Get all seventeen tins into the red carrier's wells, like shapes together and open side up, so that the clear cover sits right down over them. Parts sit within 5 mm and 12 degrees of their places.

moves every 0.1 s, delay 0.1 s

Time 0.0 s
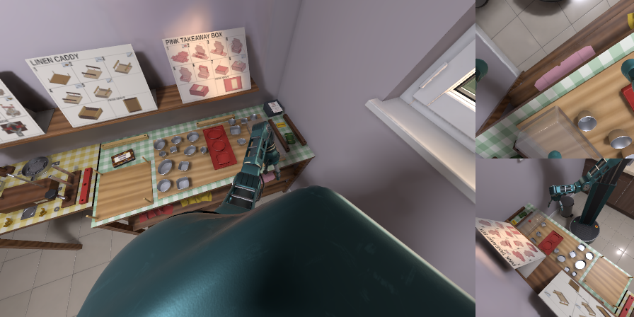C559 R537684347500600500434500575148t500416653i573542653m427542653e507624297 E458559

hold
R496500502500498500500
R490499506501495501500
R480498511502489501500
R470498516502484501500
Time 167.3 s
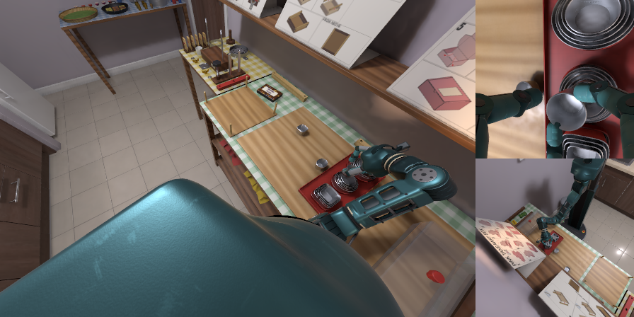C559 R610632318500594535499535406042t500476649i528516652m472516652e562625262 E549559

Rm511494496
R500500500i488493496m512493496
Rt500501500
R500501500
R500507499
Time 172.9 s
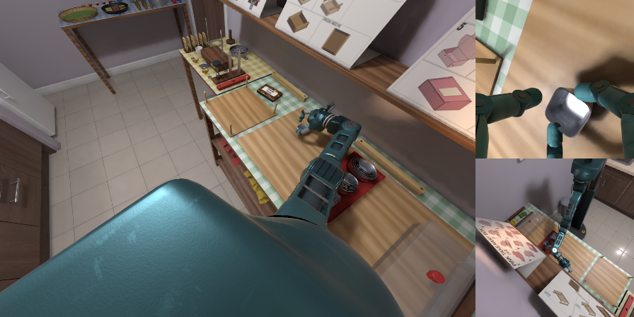C559 R582648388476582552534558426043t500476649i529516652m472516652e559602296 E549559

R501488483i489494497m511494497
R501490471t500498501i490494497m510494497
R502490460500500500500
R503490453t500500501i489494496m511494496
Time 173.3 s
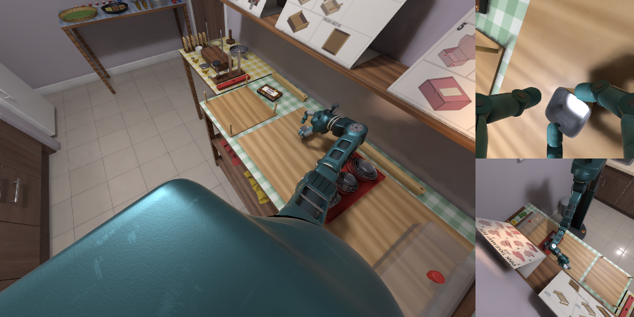C559 R583644379476582552534557426044t500474650i529517652m472516652e557611290 E549559

R503490450
R503490450i490494497m510494497
R503490450t500494502i499499501m501499501
R502491450
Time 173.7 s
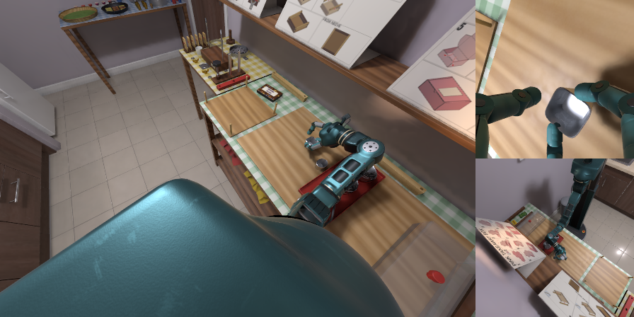C559 R584639357477582553534558426045t500475651i529517652m471516652e554623277 E549559

R503491449i498499501
R503491449i496498500m503498500
R503492450m504498499
R503492450i495497499
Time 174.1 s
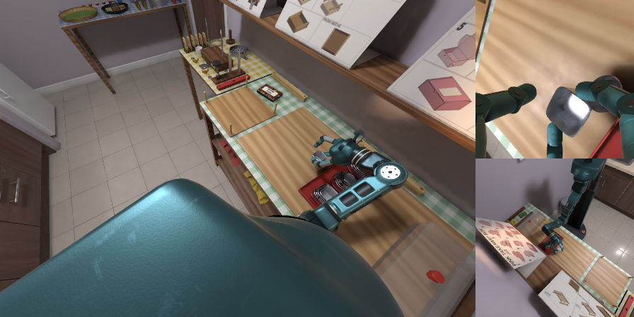C559 R585635335477582553534558426050t500469652i529517654m470517653e553630265 E549559

R504492450m505497498
R504493450i495497498
R503496453499500500500m505497498
R503499458i494497498m506497499
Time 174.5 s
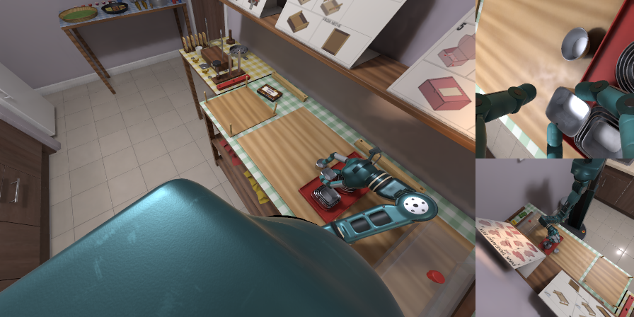C559 R586632313477582553534557425049t500469652i529517653m471517653e553633255 E549559

R502500467500500501500
R502500478m506496498
R501500489i494496498m507496498
Ri493496498
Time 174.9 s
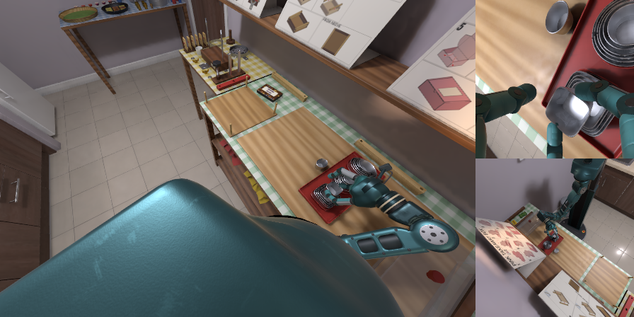C559 R586632301477582553533558425049t500469652i529517653m471517653e553634248 E549559

Rm507496498
Ri493496497
Ri492496497m508496497
R501505499500498500500
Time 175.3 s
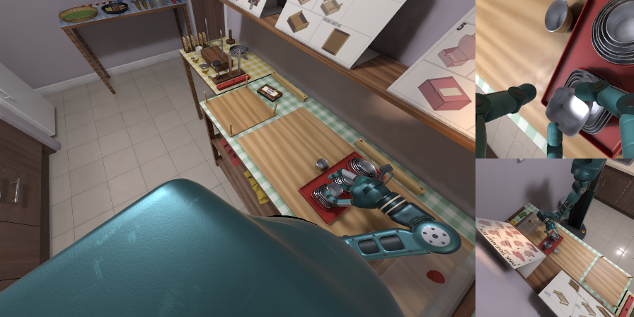C559 R586632300477582553533558425049t500469652i529517653m471517653e553634248 E549559

R502512498500496500500i492495497m508495497
R502516498500496500500
R501515499m509495497
R500512501i491495497
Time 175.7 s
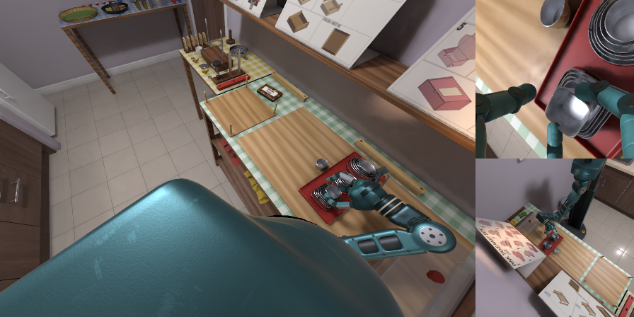C559 R587637300474582552537558427048t500469652i529517652m471517653e552634248 E549559

R499509503
R499505503
R500502501i490494497m510494497
hold
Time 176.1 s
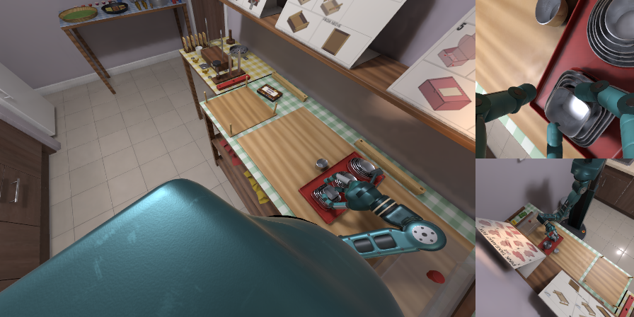C559 R587641301474582552537558427048t500469652i529517652m471516653e551635248 E549559

hold
R500499500t500498500i491495498m509495497
R500498500t500492500i497498498m503498498
R500496500t500487500i503502499m497502498
R500494501t500484500i510506499m490506499
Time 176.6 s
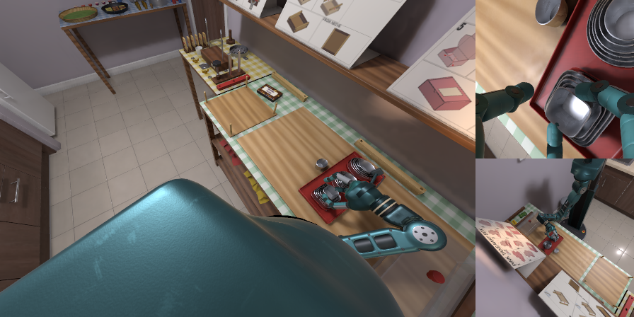C559 R587640300474582552537558427053t500464652i529517652m471517652e551635248 E549559

R501491506501499500500t500487500i513508500m487508500
R502489514502498501500i512507501m488507501
R504493527503495502500t500497500
R506498538504493503500
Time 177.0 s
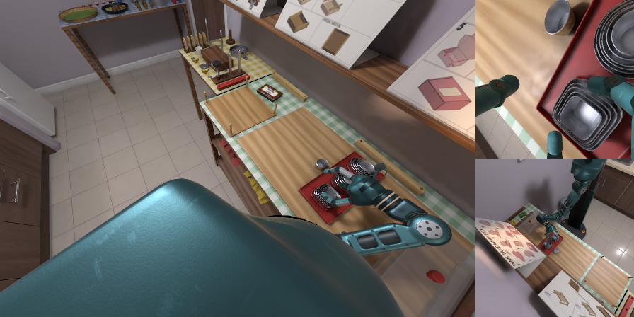C559 R587636305472580553538559429082t500449652i542524652m458524652e553633249 E549559

R507505546505492503500m498501500
R508509549506491503500
R507510547506492503500
R506509542505493503500
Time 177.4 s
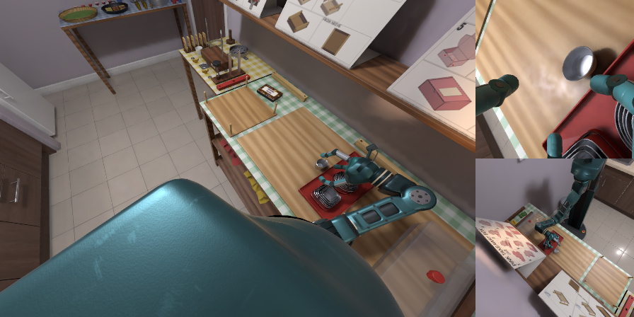C559 R590638325461575554543567439086t500449652i544525653m456526652e560627259 E549559

R505507530504495502500
R503504518502497501500
R501502509501499500500
hold
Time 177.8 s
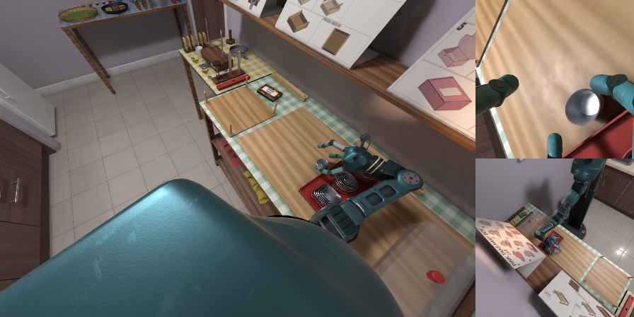C559 R592641336455571554545571445086t500449652i544525653m456526652e566618267 E549559

hold
hold
R500509499500498500500t500503500i498499500m503499500
R500518498500496500500t500508500i493496500m507496500
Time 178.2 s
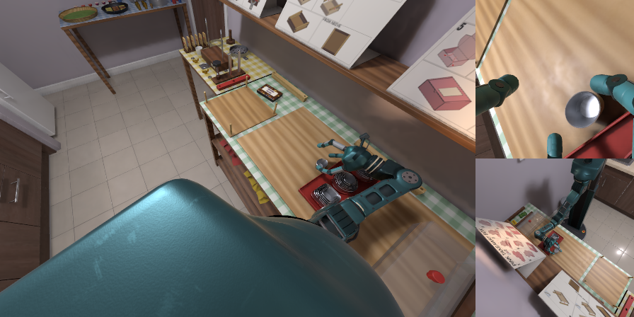C559 R592641337455571554545571446086t500449652i544525653m456526652e566618268 E549559

R499518499t500512500i490494500m511494500
R500512500t500512500i490494500m510494500
R500505500t500501500i498499500m502499500
R500501500t500505499i493496498m507496499
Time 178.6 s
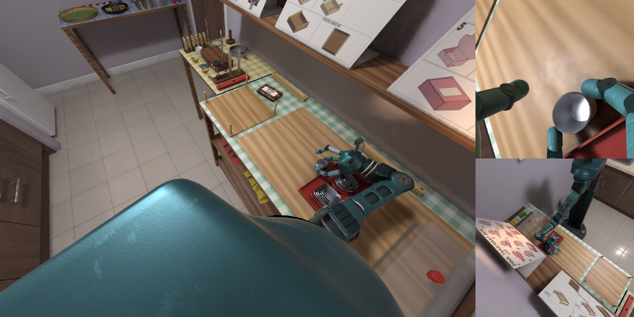C559 R592648336453571553547571447062t500461653i534520653m466520652e567616268 E549559

Rt500504500i499500500m500500501
Rt500505499i494497499m505497499
Rt500507498i490494497m510494497
R500499500t500509497i485491495m514492495
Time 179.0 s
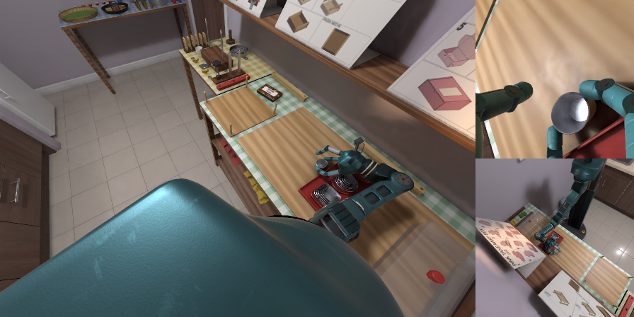C559 R592648336453571553547571447058t500465652i533519652m467519652e567616268 E549559

R500491500t500507498i486492496
R501484500500501500500
R504482499500504500500t500500501i488493496
R507484498500508500500t500492503i498499501m502499501
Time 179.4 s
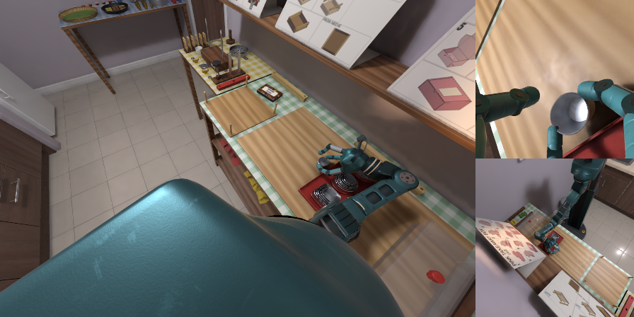C559 R592644336454571553547570446051t500473649i532518652m468519652e567617268 E549559

R511489497500512500500m503498501
R514492497500515500500
R516494497500517501500i496498500m505497500
R517494497501518500500i495497499
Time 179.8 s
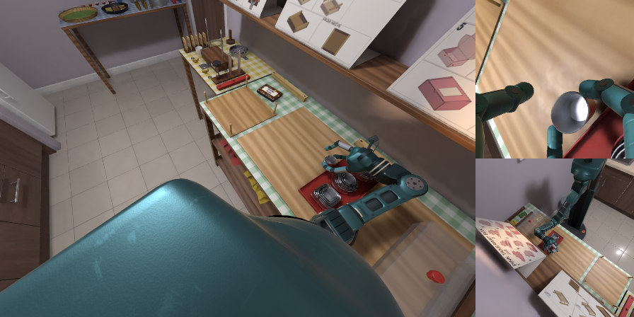C559 R598639335465571561535570438058t500465652i533519653m467519653e565621265 E549559

R517494497501518500500m505497499
R516494497500518500500i494497498m506497498
R516494496500518500500i494496498
R517493497500518500500i493496498m507496498
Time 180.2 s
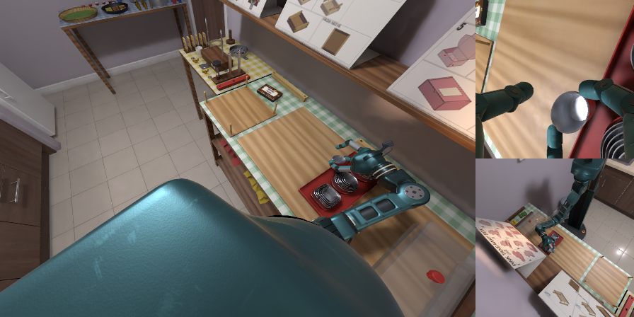C559 R606636334483571568517571431057t500465652i533519653m467519653e560626260 E549559

R517494497500518500500
R516494497500518499500i493496498
R516494497500518499500i492495498m508496498
R516494498500518500500m508495498
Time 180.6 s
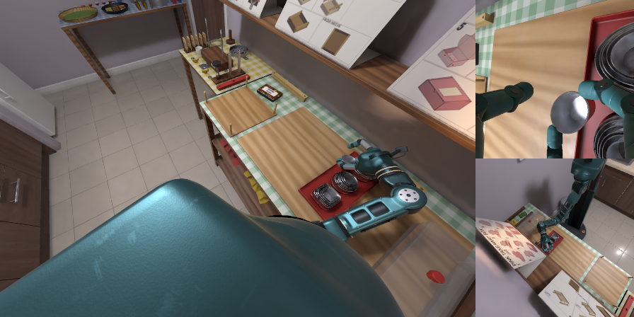C559 R614633333502571570498571429057t500465652i533519653m467519653e556630258 E549559

R517494498500518500500i491495498
R517494498500518500500m509495497
R517495498500518499500
R516497498500518499500i490494497m510494497
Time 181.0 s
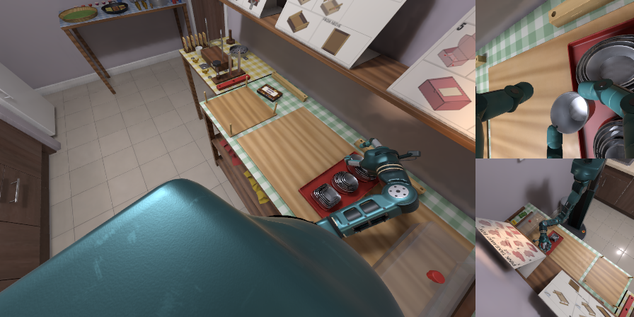C559 R622631331520571567479570432056t500465652i532519653m468519653e552632258 E549559

R516499498500518500500
R517500498500518500500
R517500498500518499500i489494497m510494497
R517500498500518499500m511494497
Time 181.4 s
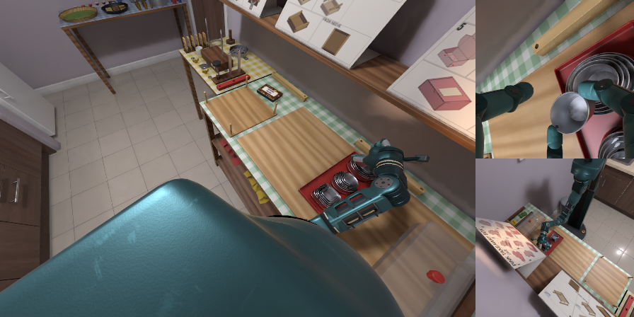C559 R630630330538571560462570440056t500465652i532519653m468519653e549634260 E549559

R515499498500517500500i488493496
R513499499500515500500m511493497
R510500499500511499500m512493497
R507500499500507499500i488493496
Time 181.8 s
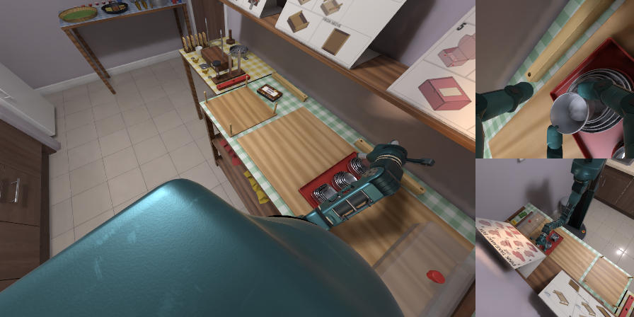C559 R636630329551571549449571451056t500465652i532518653m468519653e548634263 E549559

hold
Ri487493496m513492496
hold
Rm514492496
R500501500t500497500i489494496m512493496
R500507499500497500500i489494497
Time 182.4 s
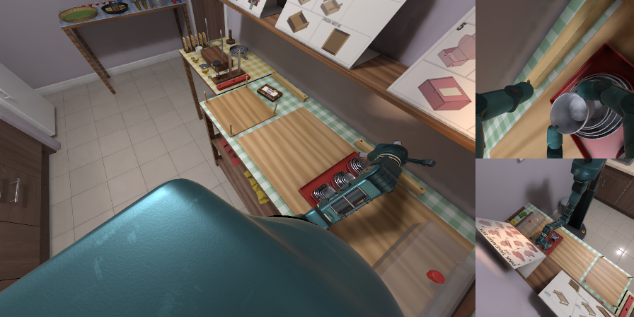C559 R638630329553570547447571453056t500465652i532518652m468519653e548634264 E549559

R500514497500494500500
R500517497
R500516499i489494497
R501512502m511494496
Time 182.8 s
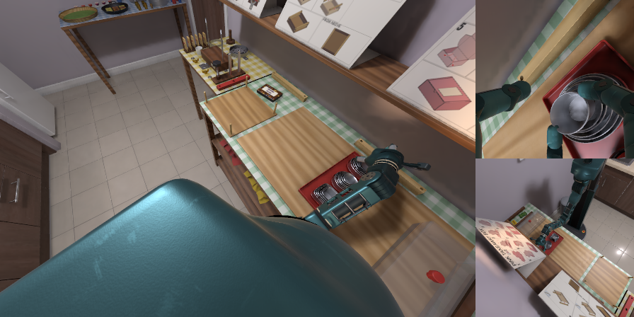C559 R637636328551570550450571451058t500462652i532519653m468518652e547635262 E549559

R502508503
R502504502
hold
hold
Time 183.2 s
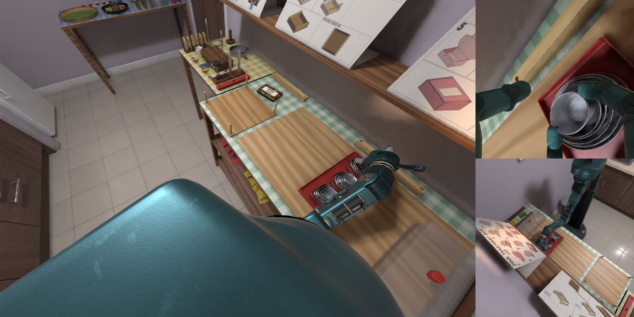C559 R638639329551570550450571451058t500462652i532519653m468518652e546635261 E549559

Rm510494497
Rt500497500i492496497m508495498
R500499500t500492500i498499498m502499499
R500498500t500487500i505503498m495503499
Rt500489500i507504499m493504500
R500499500i508505500m492505500
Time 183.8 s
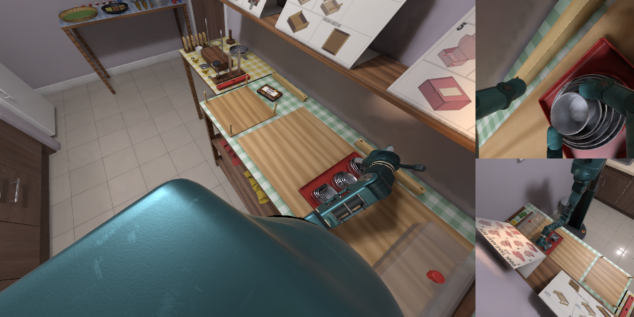C559 R638639329551570550450571451066t500455652i534520651m467519652e546635261 E549559

R500498500i508504501m492505501
R500495500i506503501m494504501
R500491500
R500488500m498501500
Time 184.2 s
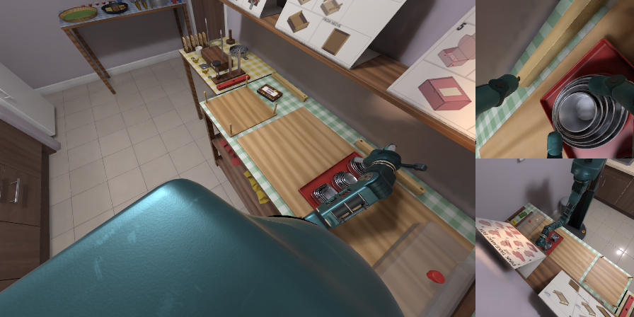C559 R638638329551570550450571451084t500448652i543525652m457525652e547635262 E549559

R500485500
R500485500
R500490500
hold
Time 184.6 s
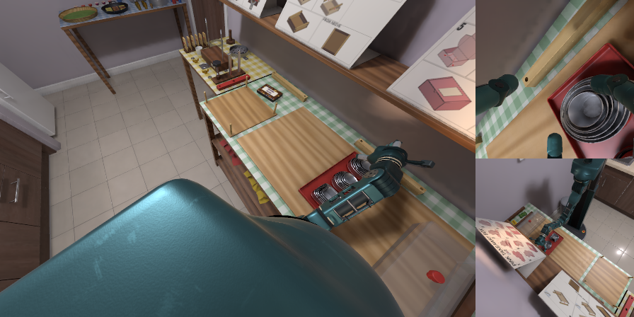C559 R638632329551570550450571451086t500448652i544526652m455526653e549633263 E549559

hold
hold
R500500492499499501500t500506500i495497500m505497500
R501500482498497502500t500511500i490494500m510494500
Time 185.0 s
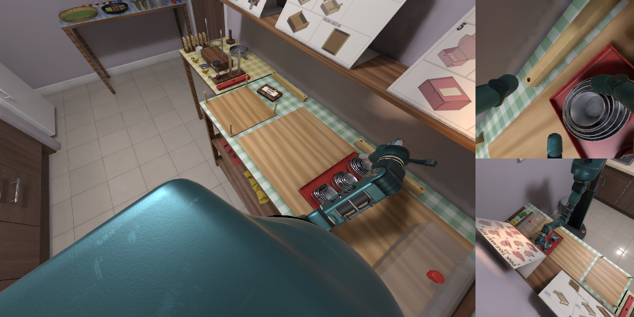C559 R638631328550571550450571450086t500448652i544525652m455526652e549633263 E549559

R502499470497496503500t500512500i490494500m510494500
R502499461496496503500t500502500i497498500m503498500
R502499455496495504500t500506499i492496499m508496499
R502498451495495505500t500503500i497498500m503498500
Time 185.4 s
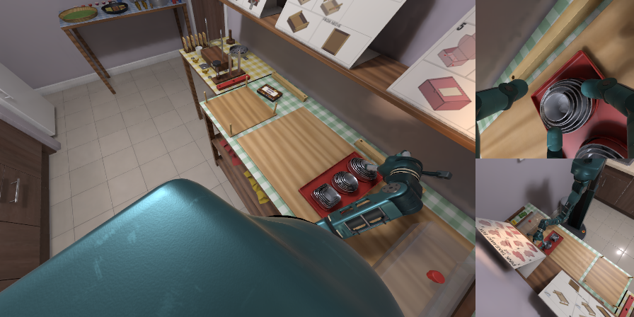C559 R638631314545575549450566444066t500458653i535520652m464521653e551633258 E549559

R503498450494495505500t500505499i496497499m505497499
R503499450494495505500t500501500i501500500m500500501
R503498450494494504500m499500500
R502498450494494504500i501501501
